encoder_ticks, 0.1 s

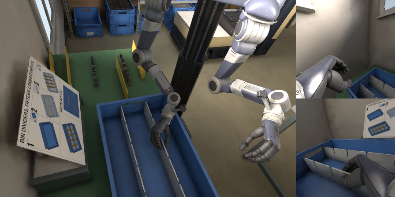R joints 0 13 -68 67 -57 -53 147, 473 92 98, 50 55 -67, 81 -56 15, 11, tips 15 33 124, 21 60 126, 4 60 125, -12 60 121, -27 63 110. L joints 24 6 27 112 54 -71 -13, 468 366 343, 59 -41 -69, -79 -44 -41, 25, tips 15 -27 124, 21 -67 125, 4 -67 125, -12 -67 122, -28 -70 109. Torso joints 755. Base. Camera 900 138 905, -61 -23 -76, -47 88 11
2051,2200,1276,2806,1396,1446,3725,11,15,33,124,21,60,126,4,60,125,-12,60,121,-27,63,110,2318,2115,2360,3325,2661,1246,1898,25,15,-27,124,21,-67,125,4,-67,125,-12,-67,122,-28,-70,109,755,0,0,2048

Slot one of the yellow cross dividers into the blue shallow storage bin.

2051,2200,1276,2807,1396,1446,3725,20,15,29,124,21,65,126,4,65,126,-12,65,122,-27,67,110,2318,2115,2360,3325,2661,1245,1898,24,15,-27,125,21,-67,125,4,-67,125,-12,-67,122,-28,-70,109,755,0,0,2048
